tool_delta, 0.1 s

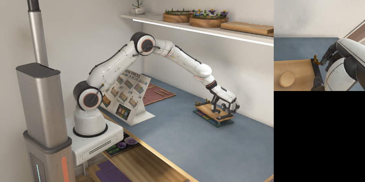R 500 734 1402, 4 100 -1, 97 -4 -24, 23, tips 24 36 155, 23 100 157, 9 61 105, -14 57 94, -30 56 85. Base. Camera 799, 0 38 92, 100 1 0

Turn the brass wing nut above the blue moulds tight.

R514488501501499500499t500500500i500496499m500500500r500500499l500500500
